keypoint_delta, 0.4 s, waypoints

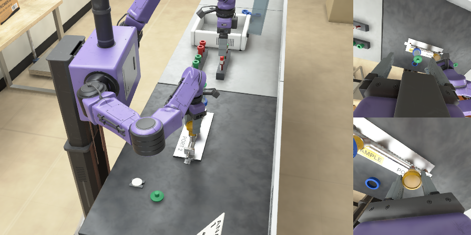R 46 909 1105, 0 100 0, 48 0 -88, 46. L 164 666 1284, 0 100 0, -13 0 -99, 94. Base. Camera 1016, -1 62 79, 100 2 0

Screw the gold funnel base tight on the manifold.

R501500500564501493433500507 L500500500 B500500500
